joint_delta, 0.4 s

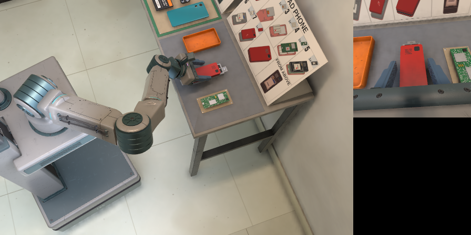R joints -117 -69 -114 124 31 -55 105, 633 -122 48, 78 -17 -60, -21 -98 0, 59. Torso joints 471. Base. Camera 158 -659 1397, 20 30 -93, 85 -52 1

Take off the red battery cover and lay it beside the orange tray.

R500500500500499500500481 B500500500
